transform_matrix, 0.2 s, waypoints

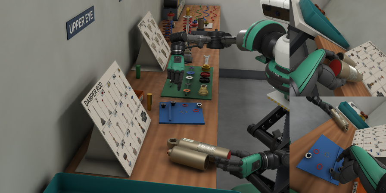R 473 -243 105, 1 0 -100, 43 90 0, 19, tips 14 23 124, 15 71 125, 7 44 74, -10 40 66, -21 39 60. L 524 234 25, 69 -72 -4, -72 -69 -1, 49, tips 15 -12 124, 24 -76 125, 7 -75 126, -10 -43 56, -22 -42 51. Base. Camera 1161 1252 767, -30 -87 -40, -94 33 0
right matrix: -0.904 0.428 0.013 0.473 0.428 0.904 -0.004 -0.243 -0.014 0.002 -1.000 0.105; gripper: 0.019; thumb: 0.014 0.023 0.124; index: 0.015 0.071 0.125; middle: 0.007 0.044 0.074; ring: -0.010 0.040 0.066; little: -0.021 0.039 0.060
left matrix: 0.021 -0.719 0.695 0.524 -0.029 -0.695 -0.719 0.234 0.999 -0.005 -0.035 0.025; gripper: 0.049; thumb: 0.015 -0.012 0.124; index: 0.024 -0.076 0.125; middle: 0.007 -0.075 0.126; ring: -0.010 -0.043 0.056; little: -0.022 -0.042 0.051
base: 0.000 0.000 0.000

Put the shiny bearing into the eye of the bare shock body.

right matrix: -0.965 0.264 0.006 0.433 0.264 0.965 0.001 -0.216 -0.006 0.003 -1.000 0.091; thumb: 0.015 0.023 0.124; index: 0.015 0.070 0.125
left matrix: 0.022 -0.718 0.695 0.523 -0.029 -0.696 -0.718 0.235 0.999 -0.004 -0.036 0.023; gripper: 0.033; thumb: 0.020 -0.056 0.111; index: 0.021 -0.051 0.118; middle: 0.006 -0.057 0.120; little: -0.021 -0.041 0.052
